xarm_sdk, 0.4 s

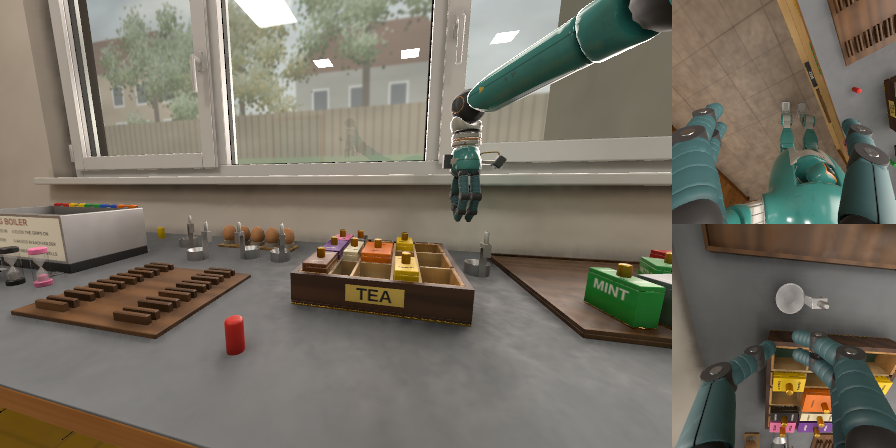R 357 -677 136, -1 3 -100, -61 79 3, 17, tips 0 -18 145, 12 17 146, -12 17 146. L 485 145 416, 0 0 -100, 0 -100 0, 126, tips 0 75 145, 12 -74 147, -12 -74 147. Base. Head -46 9. Camera 165 -67 205, 69 -71 -16, -72 -70 0
right.set_servo_cartesian([356.7, -677.3, 135.9, 178.0, 0.6, -142.2])
right.set_gripper_position(117)
right.move_thumb(0.0, -17.5, 145.0)
right.move_index(11.5, 16.9, 146.3)
right.move_middle(-11.5, 17.1, 146.4)
left.set_servo_cartesian([485.4, 144.9, 415.7, 180.0, 0.1, 0.1])
left.set_gripper_position(850)
left.move_thumb(0.0, 75.1, 145.4)
left.move_index(11.5, -74.1, 146.5)
left.move_middle(-11.5, -74.1, 146.5)
base.move(0.0, 0.0, 0.0)
head.move(-45.9, 9.2)

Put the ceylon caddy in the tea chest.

right.set_servo_cartesian([350.4, -681.3, 136.0, 178.0, 0.5, -142.2])
right.set_gripper_position(119)
right.move_thumb(0.0, -17.6, 145.0)
right.move_index(11.5, 17.0, 146.3)
right.move_middle(-11.5, 17.2, 146.3)
left.set_servo_cartesian([485.6, 144.9, 415.6, 180.0, 0.1, 0.1])
base.move(-0.1, -0.1, 0.0)
